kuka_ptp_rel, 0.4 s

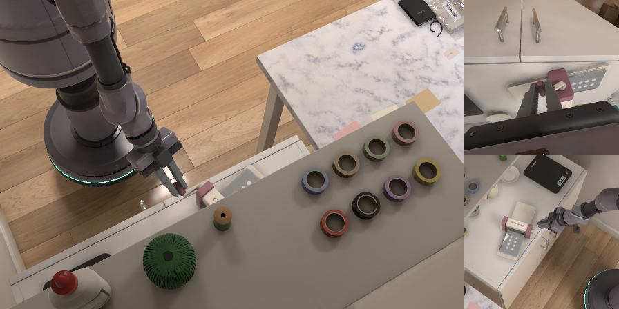R joints 87 58 103 -22 -18 20, 91 -588 883, 15 -54 -83, 96 27 0, 16. Torso joints 234. Camera -31 -975 1998, 23 33 -92, 87 -49 4

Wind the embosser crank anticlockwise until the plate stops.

PTP_REL {A1 -3.44, A2 -3.95, A3 2.51, A4 4.24, A5 2.10, A6 -2.12}
GRIP(14.3)
